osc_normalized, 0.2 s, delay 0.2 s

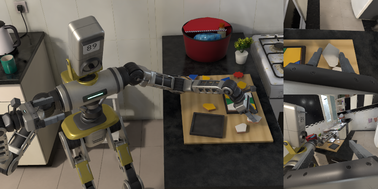R 334 -217 1314, -4 99 -9, 100 5 3, 110. L 399 708 890, 45 46 -77, 72 -70 0, 53. Base. Camera 1400 -375 2131, -72 34 -61, 47 88 -7

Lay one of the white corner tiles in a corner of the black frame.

[0.000, 0.000, 0.000, 0.000, 0.000, 0.000, -1.00, -0.195, -0.217, 0.020, -0.003, 0.008, 0.172, 0.25, 0.000, 0.000, 0.000]
